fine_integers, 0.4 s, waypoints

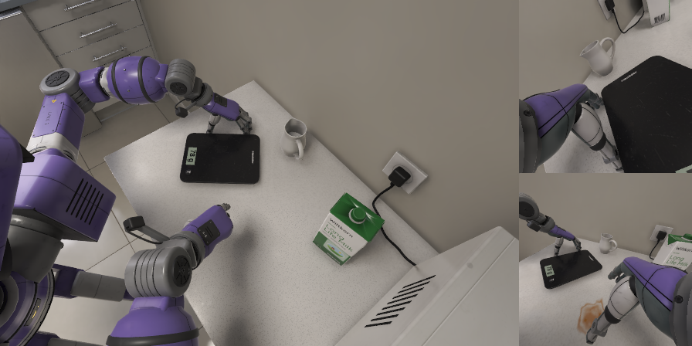R 376 214 114, -30 30 -91, 71 70 0, 72, tips 15 -12 123, 15 106 123, 6 44 75, -10 40 66. L 359 543 14, 0 -1 -100, -99 -17 1, 96, tips 13 12 123, 20 -106 124, 4 -107 125, -13 -107 122. Camera 510 5 706, -5 51 -86, 99 13 2
37589,21417,11413,-10486,-25215,-2344,7237,1509,-1228,12299,1494,10615,12349,587,4402,7480,-1021,3977,6647,35874,54255,1435,23933,-20238,11,9600,1289,1169,12300,2004,-10588,12409,371,-10692,12508,-1254,-10688,12155

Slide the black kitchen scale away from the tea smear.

37601,21365,11428,-10485,-25213,-2351,7257,1492,-1200,12307,1486,10616,12366,581,4331,7504,-1022,3977,6637,35487,50184,1440,23857,-20248,17,9600,1610,1262,12300,2112,-10566,12423,397,-10620,12530,-1257,-10691,12154
